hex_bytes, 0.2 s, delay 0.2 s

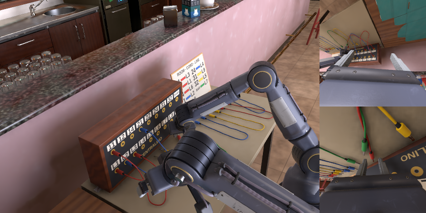R 28 793 1066, -10 82 56, -98 0 -18, 33. L -30 506 495, -27 80 54, -89 0 -45, 110. Base. Camera 832, -4 51 86, 100 8 0

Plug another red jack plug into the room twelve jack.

8327FA873800800800C72800800800800800800000800800800
